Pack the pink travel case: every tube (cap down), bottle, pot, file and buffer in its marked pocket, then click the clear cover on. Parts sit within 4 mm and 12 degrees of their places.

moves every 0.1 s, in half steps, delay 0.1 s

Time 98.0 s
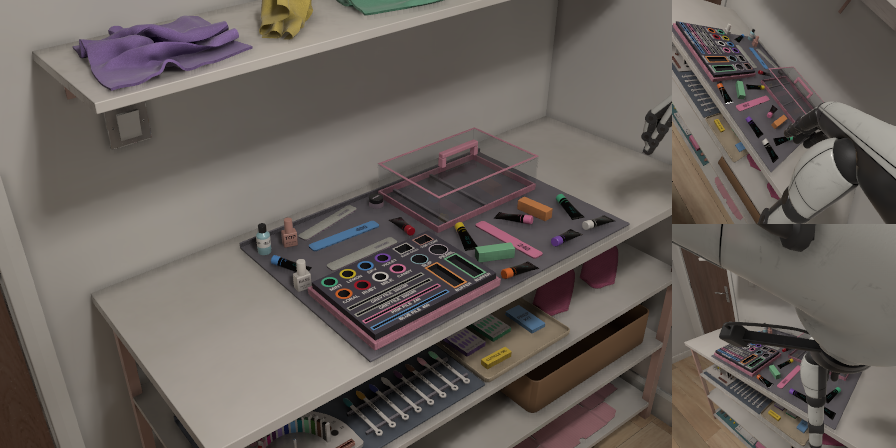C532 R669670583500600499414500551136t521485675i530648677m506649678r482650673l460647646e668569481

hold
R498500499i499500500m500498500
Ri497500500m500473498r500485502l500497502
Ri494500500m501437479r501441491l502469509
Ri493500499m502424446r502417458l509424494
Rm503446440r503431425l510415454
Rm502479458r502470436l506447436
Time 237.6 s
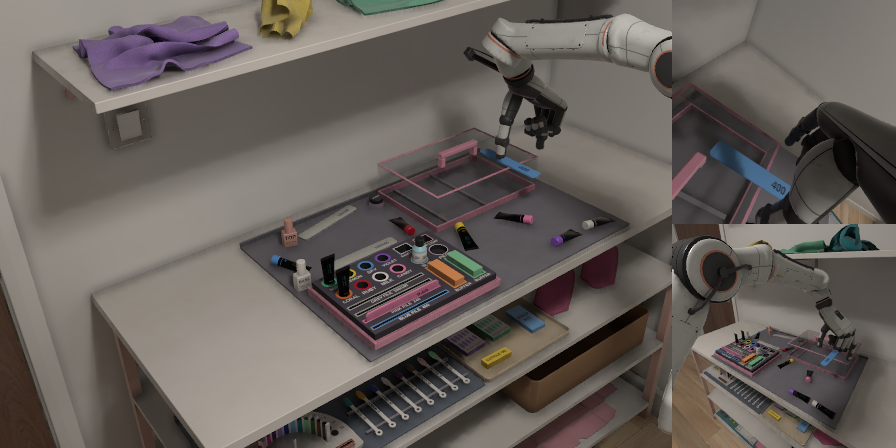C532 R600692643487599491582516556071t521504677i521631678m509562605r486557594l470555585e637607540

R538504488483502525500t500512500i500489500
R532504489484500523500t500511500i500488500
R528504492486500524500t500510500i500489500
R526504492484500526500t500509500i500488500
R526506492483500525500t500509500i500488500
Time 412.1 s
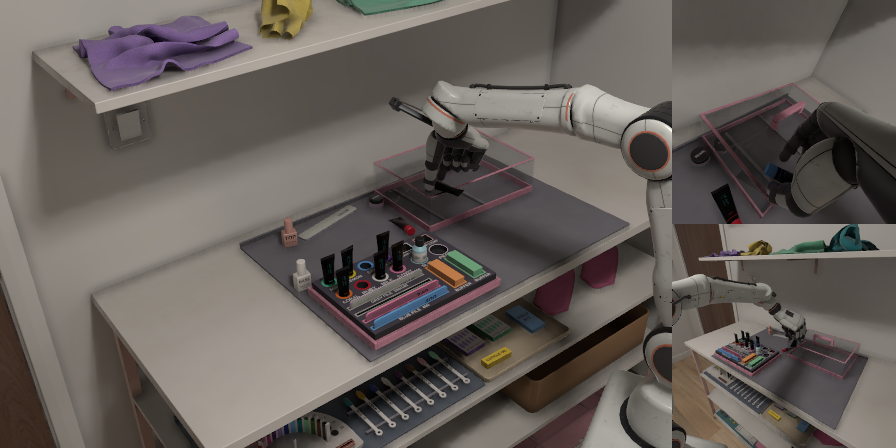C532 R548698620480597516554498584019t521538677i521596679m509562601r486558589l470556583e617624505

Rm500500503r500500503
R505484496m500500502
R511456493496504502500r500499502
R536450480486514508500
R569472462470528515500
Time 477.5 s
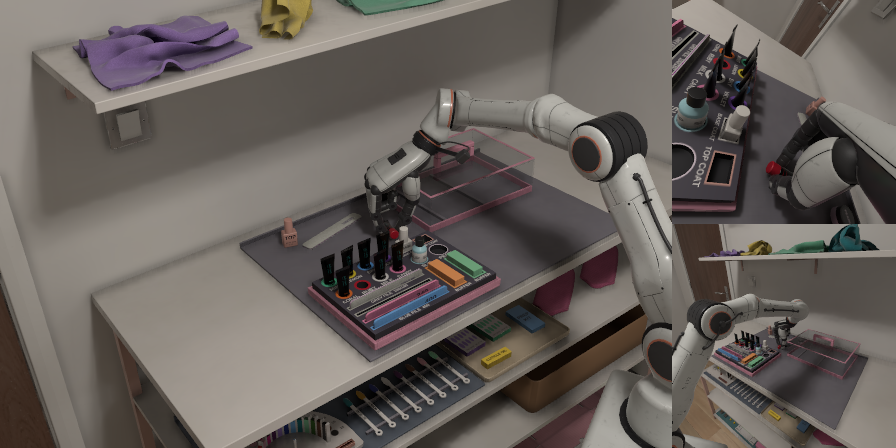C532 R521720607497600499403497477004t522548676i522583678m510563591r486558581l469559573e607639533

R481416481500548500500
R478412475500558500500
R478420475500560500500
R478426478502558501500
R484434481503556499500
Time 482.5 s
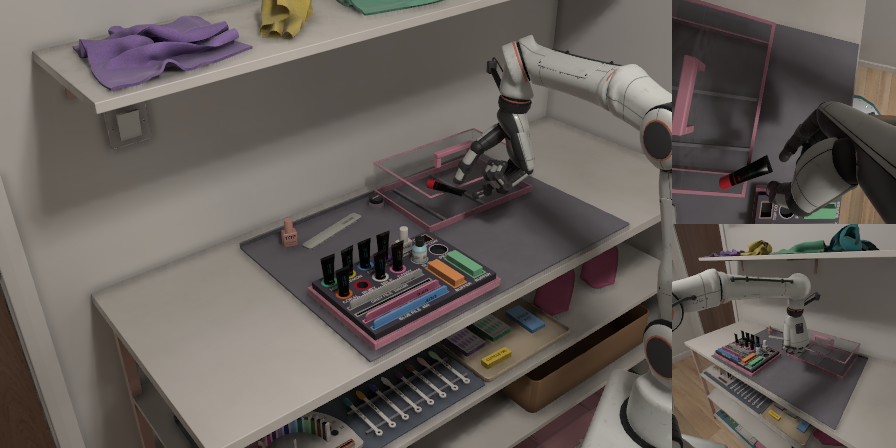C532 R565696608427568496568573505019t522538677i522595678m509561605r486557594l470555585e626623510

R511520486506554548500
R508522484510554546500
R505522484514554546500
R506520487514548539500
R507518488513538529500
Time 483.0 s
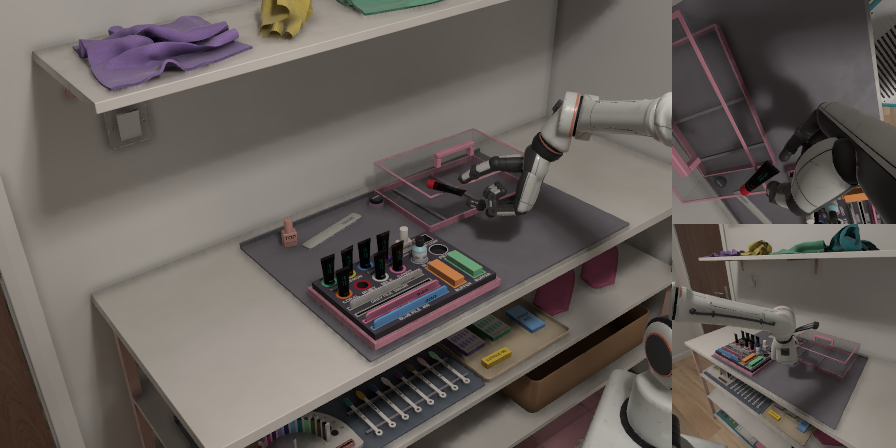C532 R565700607413528541526596488019t522538677i522595678m509561605r486557594l470555585e635619488

R505512491510522515500
hold
R501502498500502500500
hold
hold
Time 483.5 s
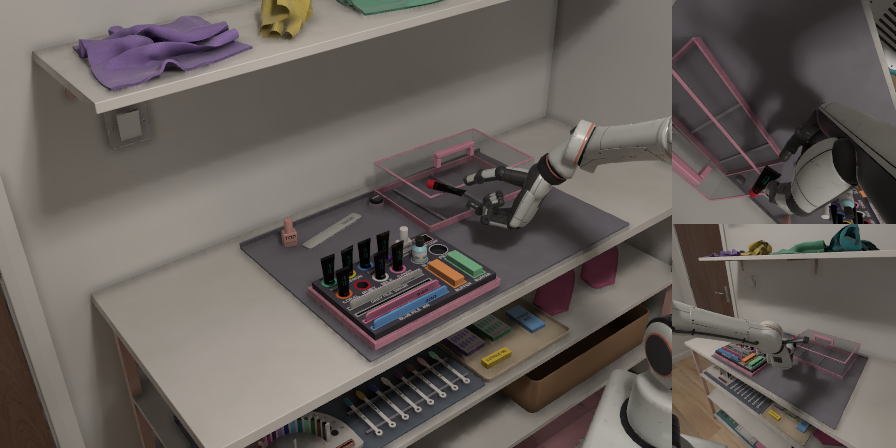C532 R566702607417517554514599491019t522538677i522595678m509561605r486557594l470555585e637620479

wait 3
R498500499
hold
hold
R487502511500498500500t500502500i500499500
R475504522500494500500t500506500i500495500
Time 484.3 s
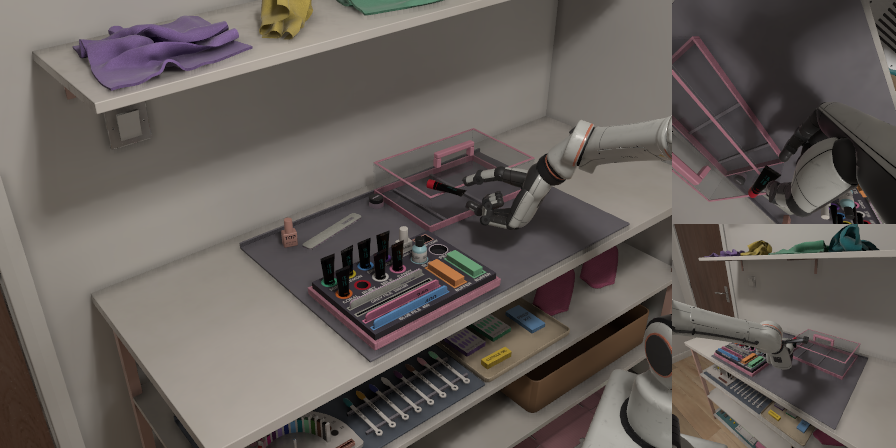C532 R566702607417517554514599491019t522538677i522595678m509561605r486557594l470555585e637620479

R470504526500494500500
R475502522500496500500t500505500i500494500
R486500512500496500500t500505500i500494500
Ri500494500
Rt499505500i500494500
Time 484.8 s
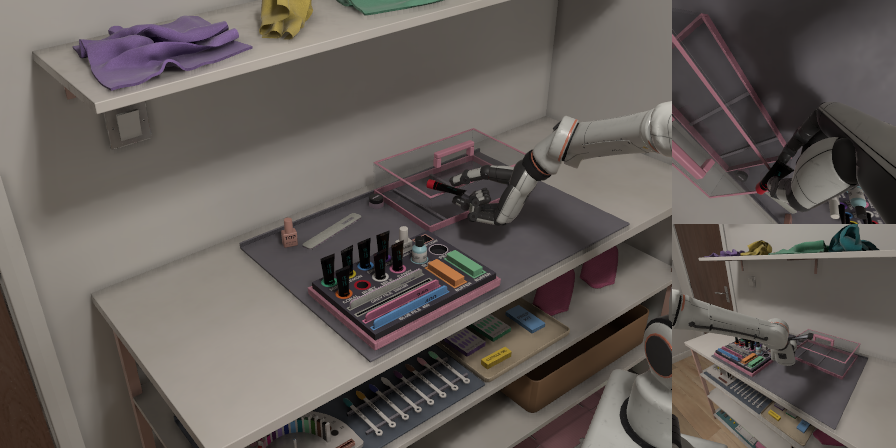C532 R559703612415517550515598491008t522545677i522589678m509561605r486557594l470555585e635619488

Rt500505500i501494500
Rt500505500i501494500
Rt500505500i501494500
R500498500t500505500i501494500
Rt500501499i500498499
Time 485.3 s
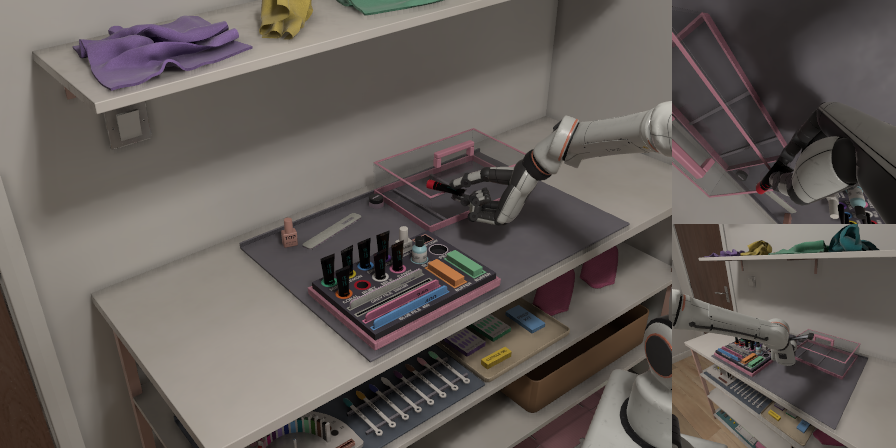C532 R559703612415517550515599491000t522553677i523580679m509561605r486557594l470555585e635619488

R500500500t501506497i501493497m500500499r500500499l500500499
Rt501512496i502488496m500500496r500500496l500500496
Rt501516495i502485495m500499495l501500496
Rm500500495r500500496l501501496
R500496500m500500495r500500496l501501496
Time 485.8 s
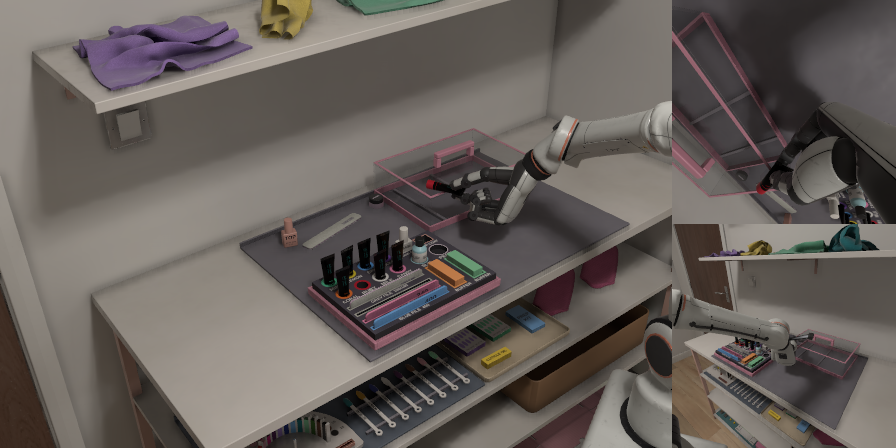C532 R559703612415517550515599491000t521554676i523577678m509561602r486557591l470555581e635619488

R500480500m500500496r500500496
R499462495499498497500t502515495m500500496r500501496l500501497
R491444469498484492500m500500496r500501496l500501497
R481436439496468484500
R472438415494456475500m500500496r499501496l500501497
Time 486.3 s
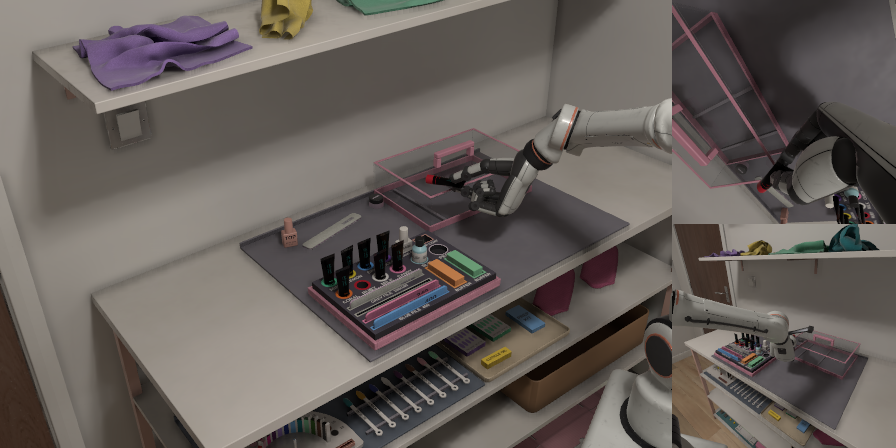C532 R558696609413520545518598491000t521554676i523577678m509562595r486557585l470557576e636619485

R464442401495448469500
R457450397499442467500m500501497r499501497l500501498
R453452397502438466500m500502498r500502498l500501499
R447462405505436465500
R442472414509436466500
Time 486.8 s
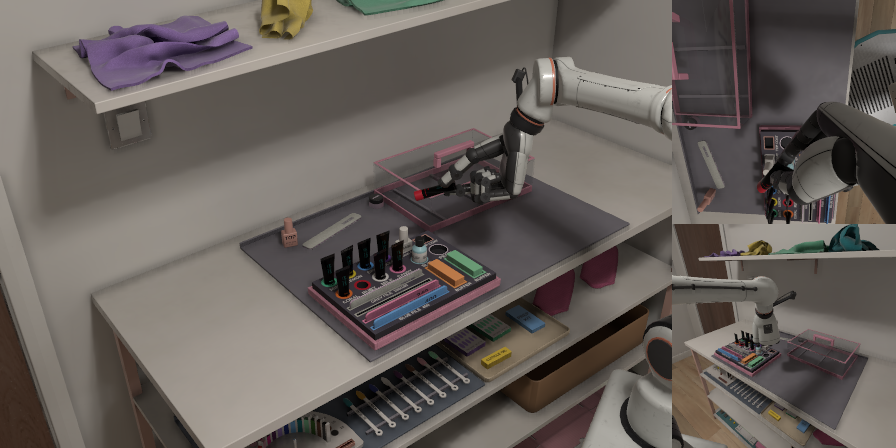C532 R549682581412547502547588505000t521554676i523577678m509563590r486559580l469559573e638620481

R435482421512436468500r499502499
R433486425516438470500
R431492428521438473500
R430494430524438475500
R432496431527440479500
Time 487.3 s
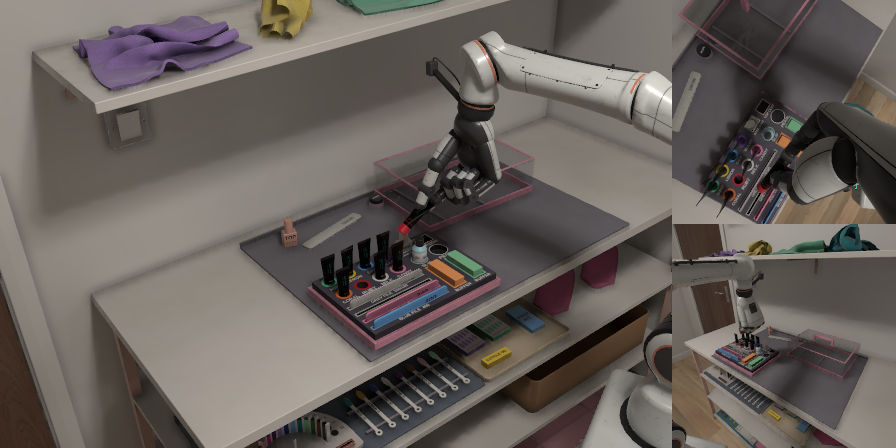C532 R534679558440573468557567548000t521554676i523577678m509564590r485561579l469559572e632620489

R433496429529440483500
R439498435531442488500
R444502443532442494500
R451508461534444497500
R458516477534444502500
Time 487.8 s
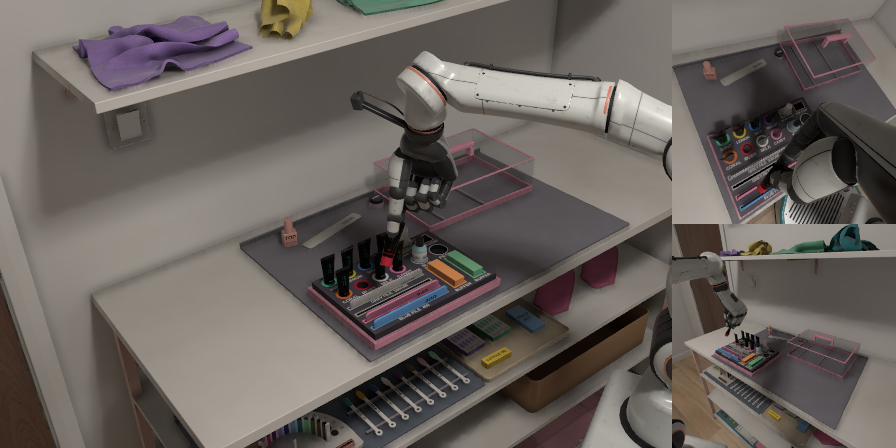C532 R518680541475591468527539588000t521554676i523577678m509564590r485561579l469559572e625620490

R466524498534444506500
R475532518533446511500
R484538537533448515500
R492542551531448519500
R498538550525456517500
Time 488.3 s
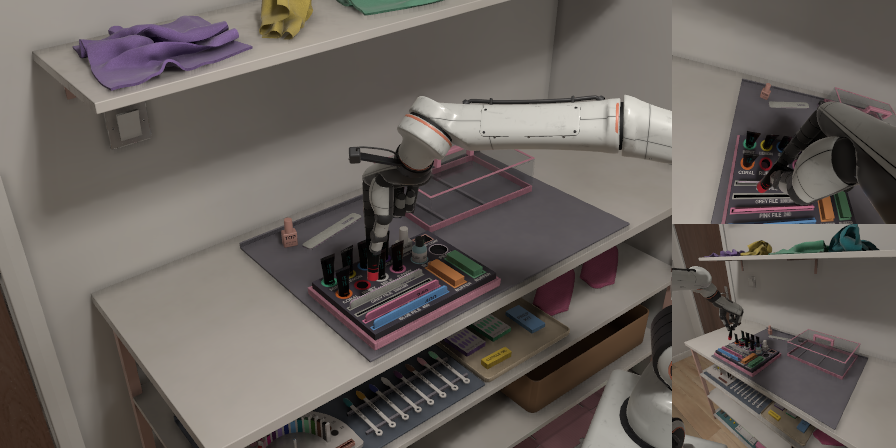C532 R509688543484598488475508596000t521554676i523577678m509564590r485561579l469559572e630620487

R502530543520468517500
R503516525511484513500
R504504512
hold
R503498502501502503500
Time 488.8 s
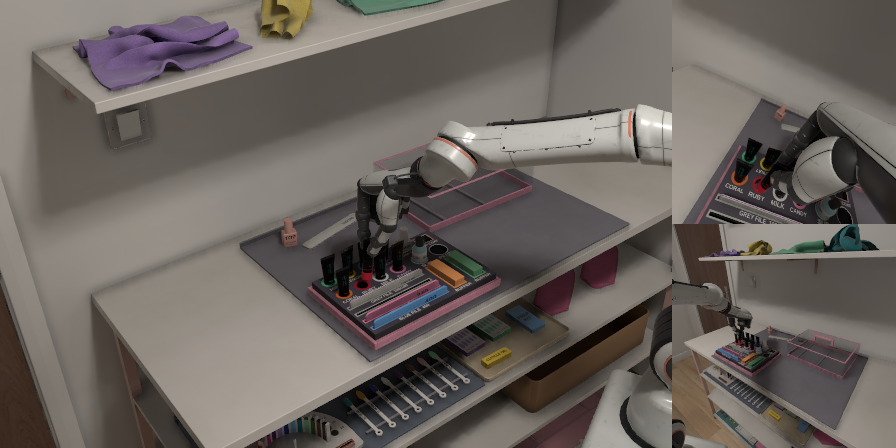C532 R508695551477597496450492586000t521554676i523577678m509564590r485561579l469559572e636619486

hold
hold
R502506504501502505500
R500516504503502511500
R500520504502502513500
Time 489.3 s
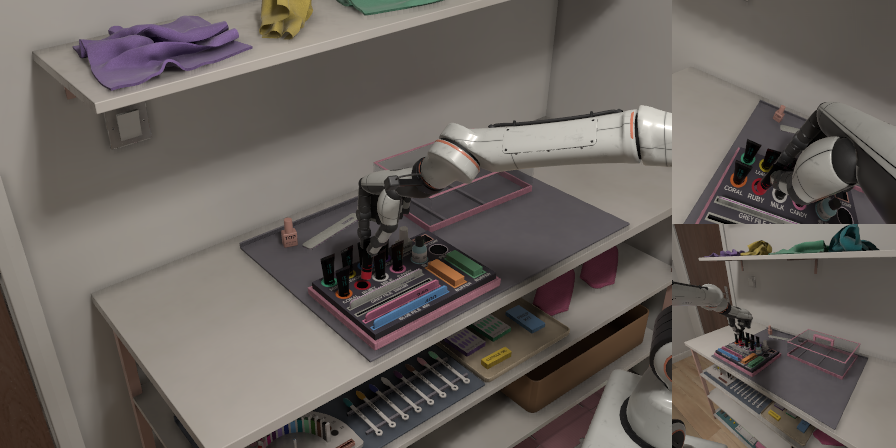C532 R508695552475597497451490587000t521554676i523577678m509564590r485561579l469559572e637619485

R500518504502502513500
R501512503502500508500
R503510499
R502508501501500498500
R499504502503500495500
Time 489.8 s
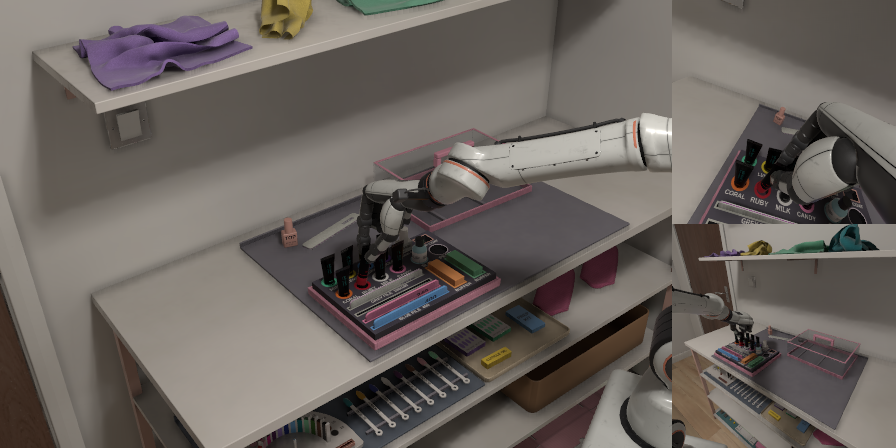C532 R507699553467594499453485587000t521554676i523577678m509564590r485561579l469559572e638619484

R497502501508500491500
R497502498510500487500
R491502495508500486500
R489504491509500485500
R488506488512500484500
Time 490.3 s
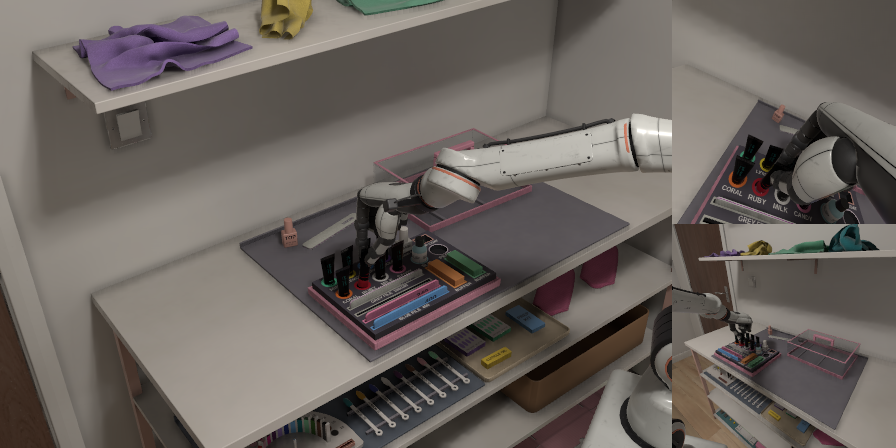C532 R506701553475597505451483586000t521554676i523577678m509564590r485561579l469559572e635619486

R487504487511500486500t503515495m500500499
R491508492505500491500
R497510498
R501514498500500500500
R503512499
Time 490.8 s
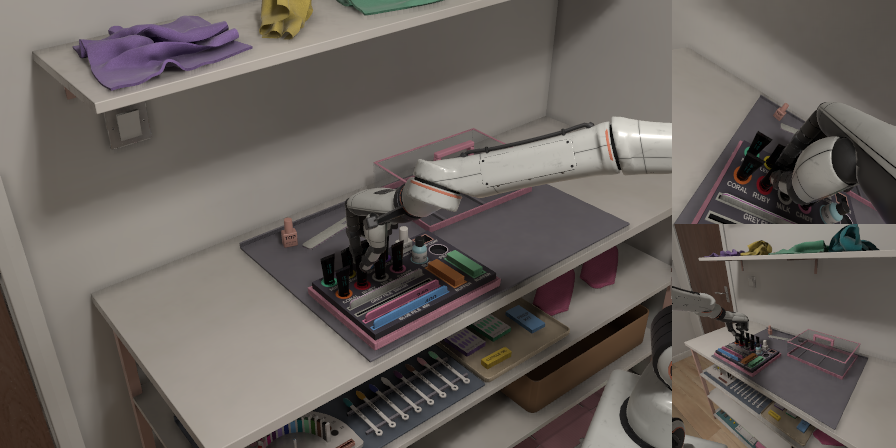C532 R504703551485598512450483585000t522554676i523577678m509564589r485561579l469559572e629620488

R500508500
hold
hold
hold
R503498499
Rt502512496i502489496
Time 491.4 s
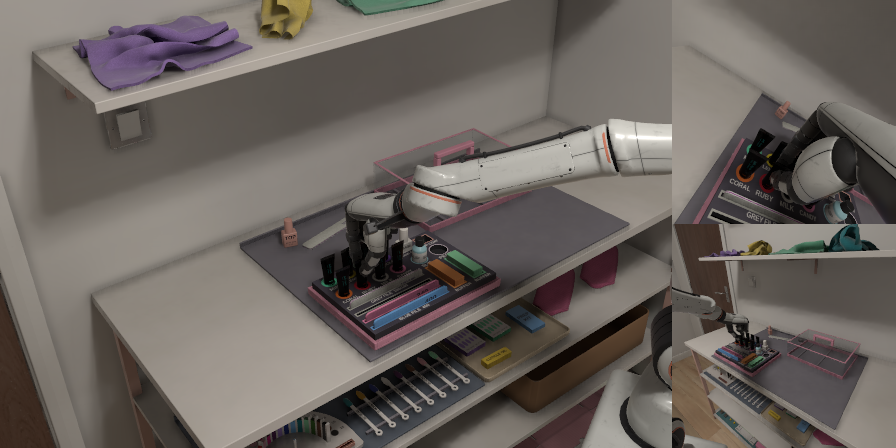C532 R504705551485598512450482585000t522554676i523577678m509564589r485561579l469559572e628620488

Rt501505499i501496499
R502498501t500499500i500501500
Rt500499500i500501500
Rt500498500i499502500
Rt500498500i499502500
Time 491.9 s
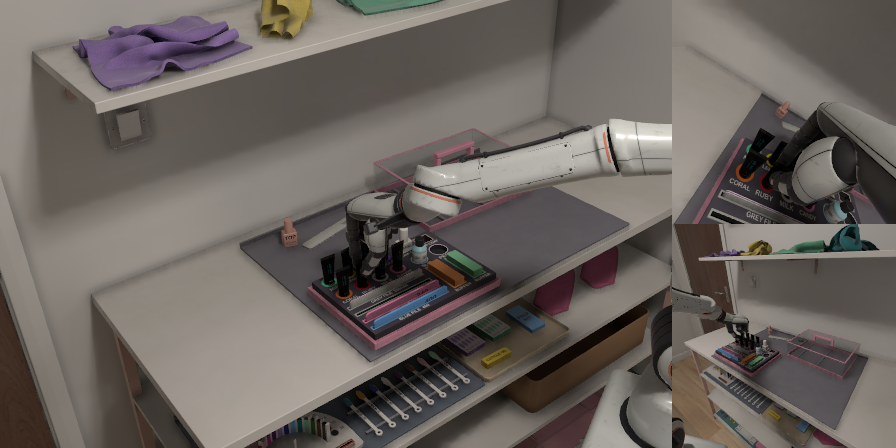C532 R504705551485598512450482585000t521552677i523578679m509564589r485561579l469559572e629620488

Rt500496500i499504500
Rt500498500i499505500m500500503r500499502l500499502
Rm500496506r501495505l500499505
Ri500502500m500500508r500497508l500498506
Rm500497508r500499505l502496506
